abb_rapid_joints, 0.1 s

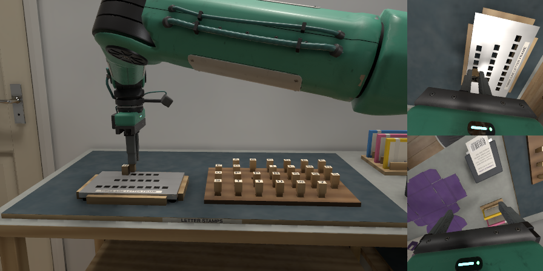R joints 106 8 -87 81 -75 97 -106, 574 64 246, 0 0 -100, 0 100 0, 110. L joints 16 103 -37 68 110 -75 74, 374 840 80, 1 -1 -100, -97 -24 -1, 16. Torso joints 576. Base. Camera -357 418 320, 93 30 -22, 30 -95 -1
T_ROB_R: MoveAbsJ [105.9,8.1,-87.4,81.2,-75.2,96.9,-105.6], vmax, fine, tool0;
T_ROB_R: g_MoveTo 110.0;
T_ROB_L: MoveAbsJ [15.8,102.8,-36.9,68.4,110.2,-75.4,74.2], vmax, fine, tool0;
T_ROB_L: g_MoveTo 15.9;
Set_torso [576.4];
Set_base [0.0,0.0,0.0];

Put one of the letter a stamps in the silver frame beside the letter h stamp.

T_ROB_L: MoveAbsJ [15.7,102.5,-37.0,68.4,110.1,-75.1,74.3], vmax, fine, tool0;
T_ROB_L: g_MoveTo 0.0;
Set_base [0.0,-0.1,0.0];
